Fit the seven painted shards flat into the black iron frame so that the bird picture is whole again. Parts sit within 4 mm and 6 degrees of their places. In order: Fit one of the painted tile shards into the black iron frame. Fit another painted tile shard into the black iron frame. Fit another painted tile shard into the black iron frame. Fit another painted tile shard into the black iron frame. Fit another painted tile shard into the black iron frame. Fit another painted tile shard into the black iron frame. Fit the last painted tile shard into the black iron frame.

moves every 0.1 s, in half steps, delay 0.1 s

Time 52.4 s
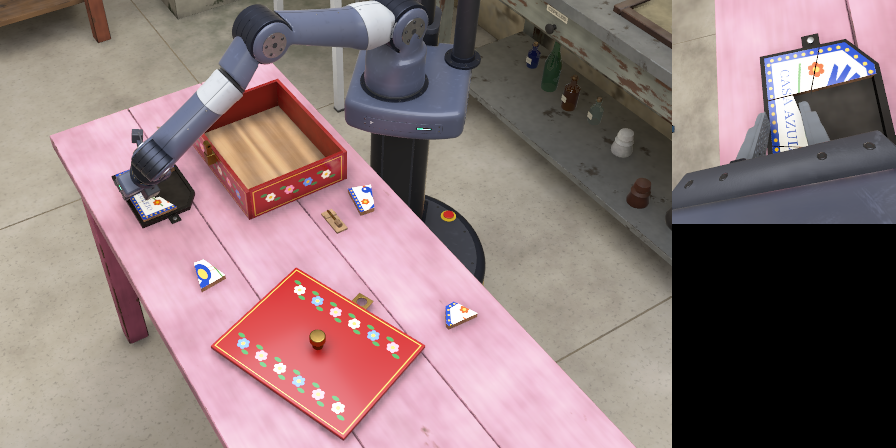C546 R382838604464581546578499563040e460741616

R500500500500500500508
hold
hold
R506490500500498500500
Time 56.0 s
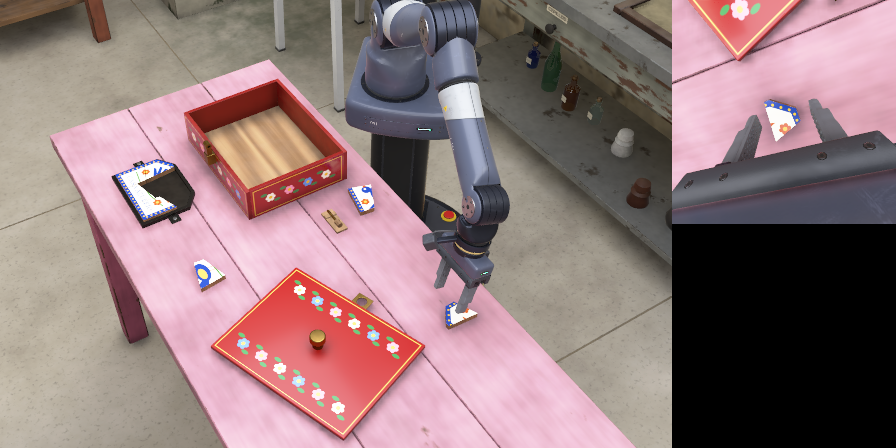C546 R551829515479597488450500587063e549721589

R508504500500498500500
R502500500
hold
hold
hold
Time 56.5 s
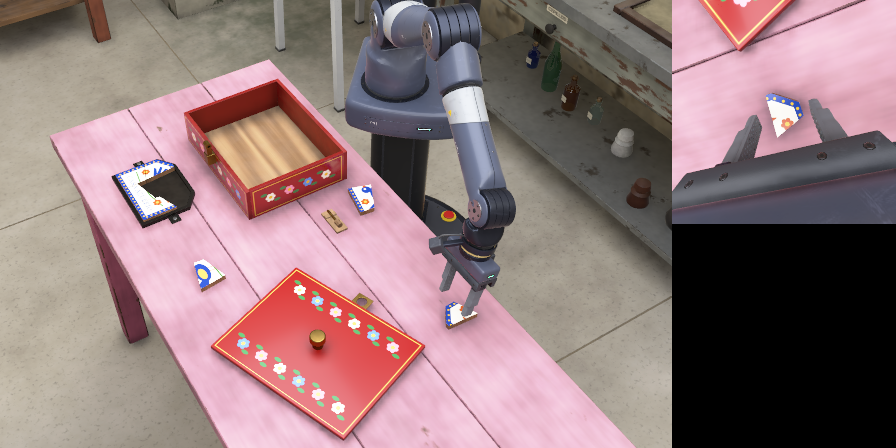C546 R553831514479597488450500586063e550723588

hold
hold
R494498504
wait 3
R498510500500498500500
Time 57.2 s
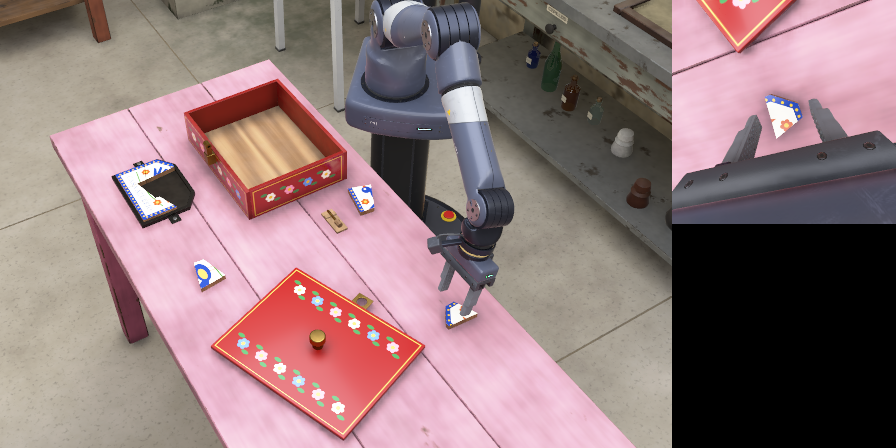C546 R552831515479597488450500586063e550723588

R498522496
R498530496500498500500
R498530498500498500496
R498524500
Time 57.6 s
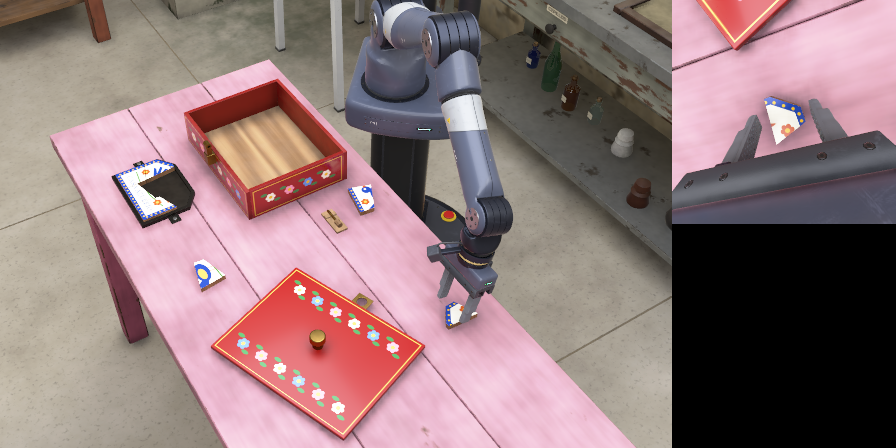C546 R552836514479597488448500586063e550726587

R498518502500500500491
R498508504
R498502504
R498500502
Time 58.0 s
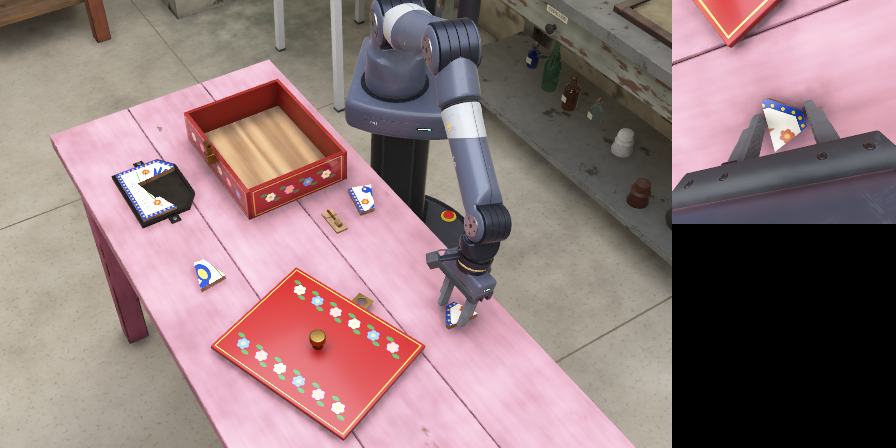C546 R552839514479597488448499586053e551729585

hold
R500498502500500500460
R500498502498500500460
R498498502498500500460
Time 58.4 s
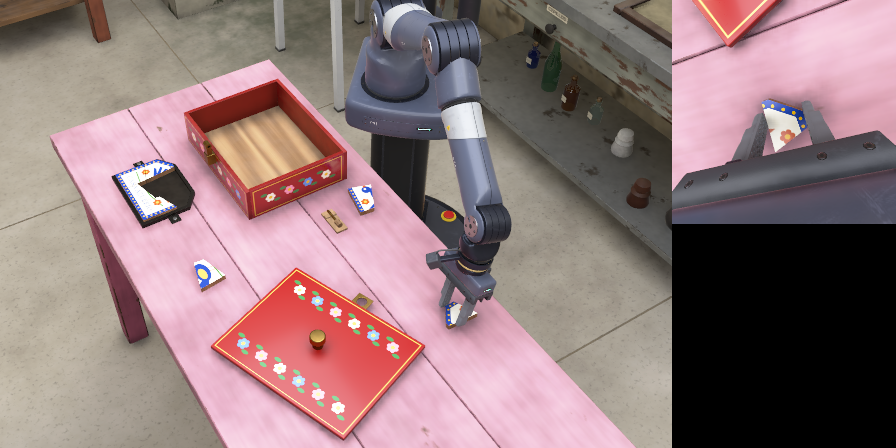C546 R552840514479597488448499586046e551729585

R498498502500500500490
R498498502500500500490
R498498502500500498490
hold
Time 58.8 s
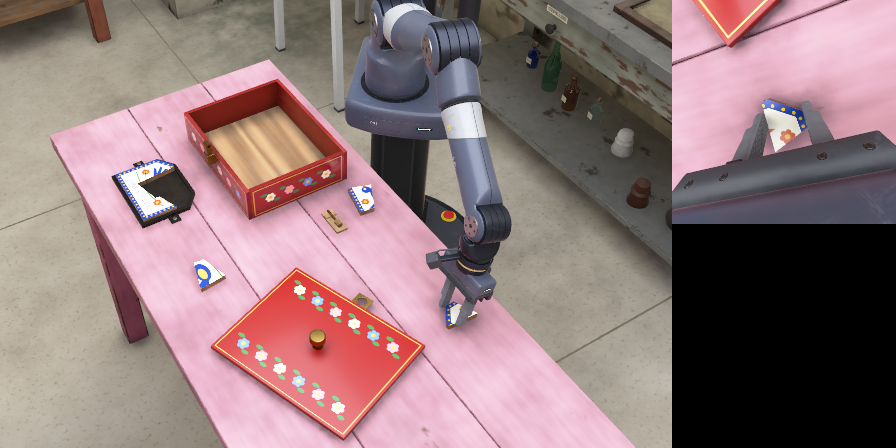C546 R552840514479597487448500585045e550729585

R498498502500500500500
R500498502
hold
hold
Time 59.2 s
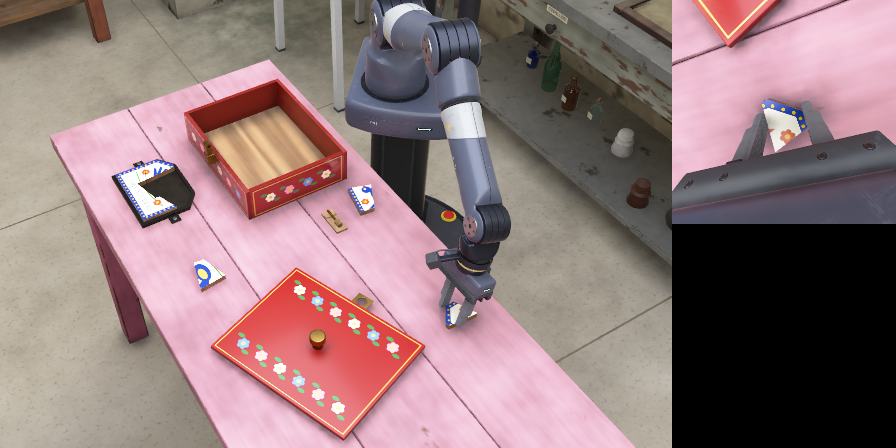C546 R552840514479597488448500586045e550729585

R492484504498500498500
R480472506494504498500
R452460511486514492500
R426462519476522484500
R396462526466534477500
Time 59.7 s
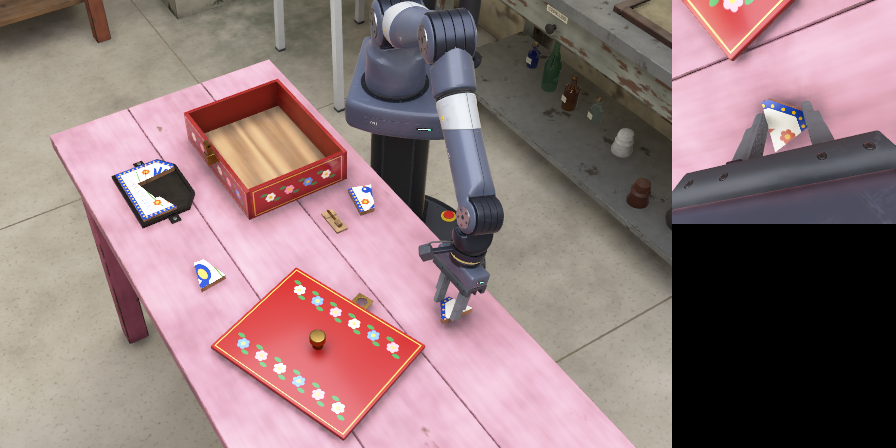C546 R547835515481597484452505588045e547723588

R381468534460544473500
R373474538458552471500
R371480542460556471500
R373484546464560471500
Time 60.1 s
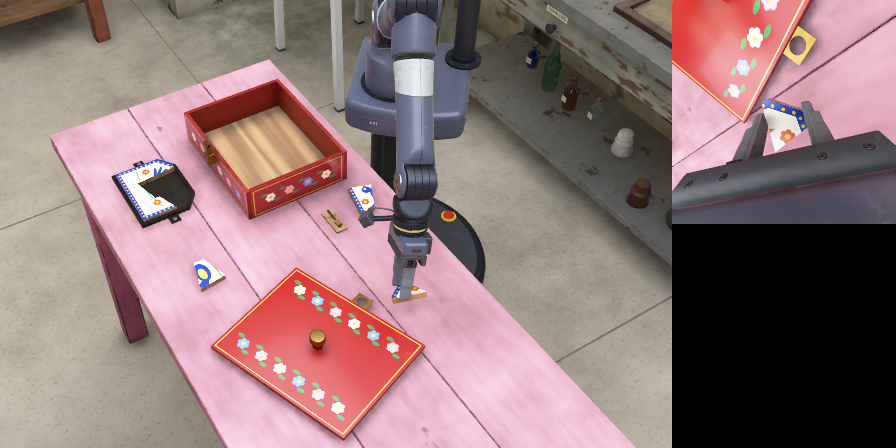C546 R523828522490592461485537592045e531708596

R377486548468562473500
R385488548474560474500
R393490548480558476500
R393492550486560476500
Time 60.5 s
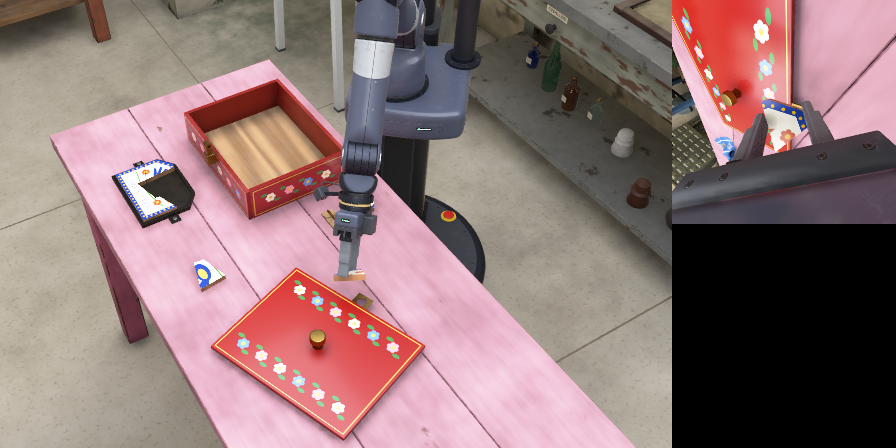C546 R498826532486582445534556576045e516703603

R395494552490560476500
R401496554492558476500
R399496556494560474500
R401498560496562474500
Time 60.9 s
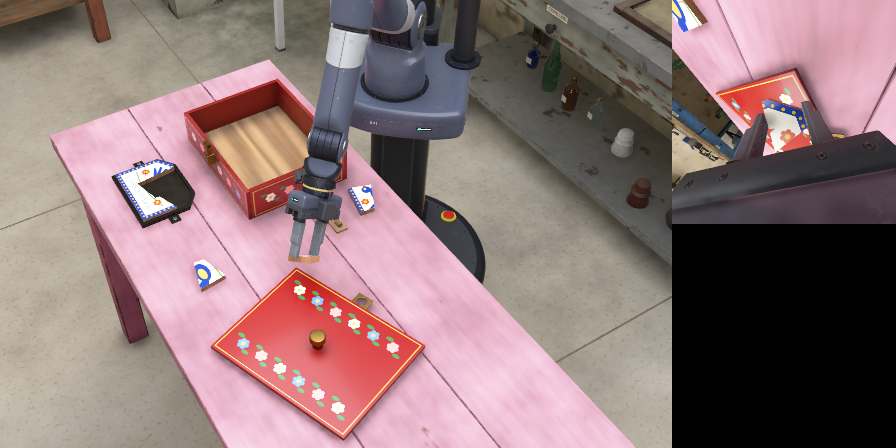C546 R477825543477581446572552547045e506701608

R403498562498562474500
R405498566500562474500
R407500568502562474500
R407502570506562472500
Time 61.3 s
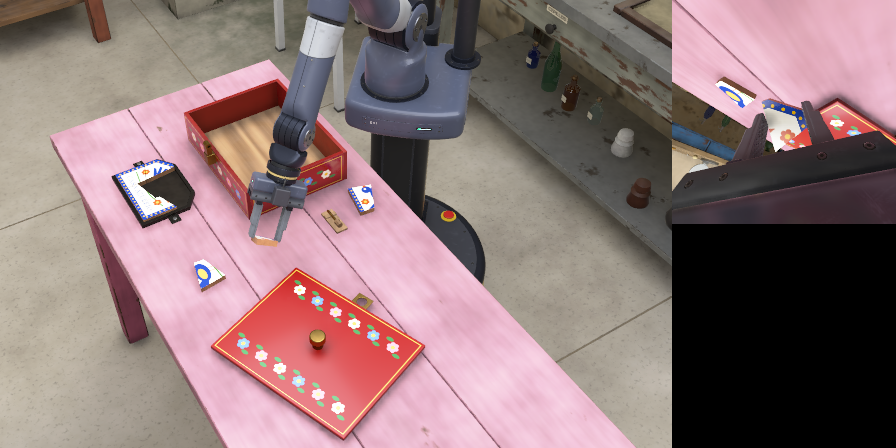C546 R456825556471586458594535506045e497700614

R411502571512560472500
R417502571516558470500
R421504573519558468500
R423506575521558466500
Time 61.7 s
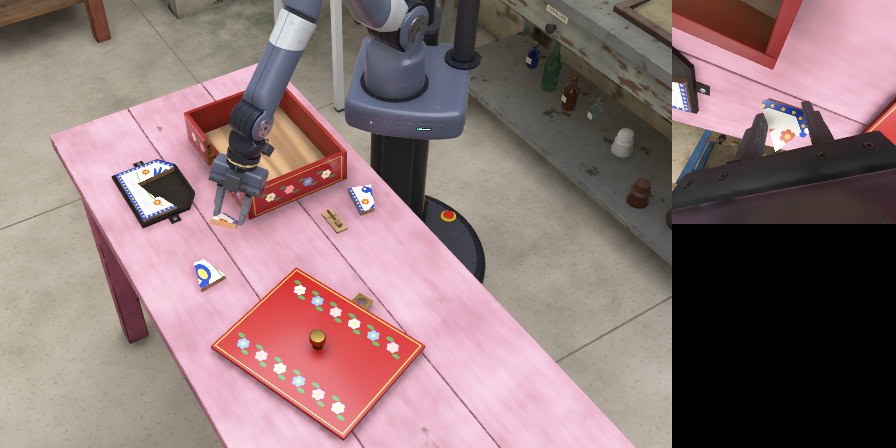C546 R437825571475594477592516464045e487702620

R425508575523556464500
R429510573523550464500
R435512571521546466500
R443514567518540470500
